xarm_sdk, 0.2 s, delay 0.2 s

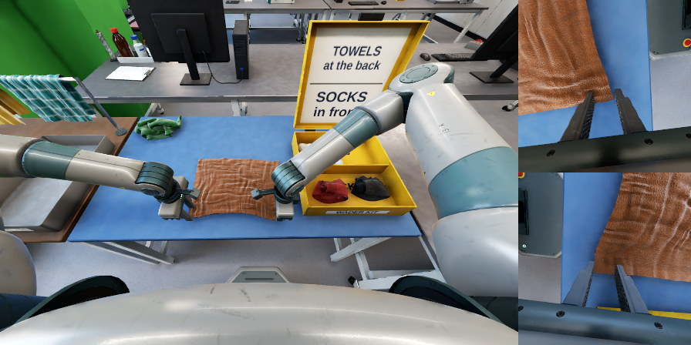R 385 -75 33, 6 0 -100, 100 0 6, 38. L 385 263 33, 7 0 -100, -100 0 -7, 38. Base. Head 0 54. Camera 128 1 656, 58 0 -81, 0 -100 0
right.set_servo_cartesian([384.5, -75.1, 32.9, 176.3, 0.2, 89.8])
right.set_gripper_position(253)
left.set_servo_cartesian([385.4, 262.9, 33.3, -176.2, 0.0, -89.9])
left.set_gripper_position(252)
base.move(0.0, 0.0, 0.0)
head.move(0.0, 54.4)

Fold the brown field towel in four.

right.set_servo_cartesian([385.7, -75.2, 26.8, 176.3, 0.1, 89.8])
left.set_servo_cartesian([387.6, 262.0, 26.9, -176.1, 0.0, -89.8])
base.move(0.0, 0.2, 0.0)
